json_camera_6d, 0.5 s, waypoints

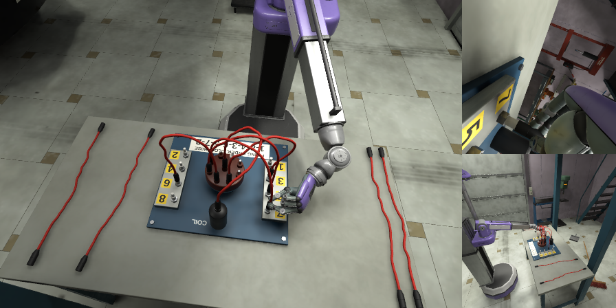R 125 146 808, -95 15 27, -3 83 -56, 6, tips 11 38 121, 23 59 122, 5 59 123, -8 29 64, -17 31 57. Base. Camera 823, 2 -57 -82
{"arm": {"position": [0.125, 0.146, 0.808], "rotation": [0.308, 0.544, 0.780, -0.028, 0.825, -0.564], "gripper": 0.006, "thumb": [0.011, 0.038, 0.121], "index": [0.023, 0.059, 0.122], "middle": [0.005, 0.059, 0.123], "ring": [-0.008, 0.029, 0.064], "little": [-0.017, 0.031, 0.057]}, "base": [0.000, 0.000, 0.000]}

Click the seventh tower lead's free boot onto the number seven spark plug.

{"arm": {"position": [0.123, 0.147, 0.814], "rotation": [0.321, 0.528, 0.786, -0.010, 0.832, -0.554], "gripper": 0.000, "thumb": [0.023, 0.078, 0.092], "index": [0.020, 0.037, 0.113], "middle": [0.005, 0.036, 0.109], "ring": [-0.009, 0.029, 0.066], "little": [-0.017, 0.031, 0.060]}, "base": [0.000, 0.000, 0.000]}
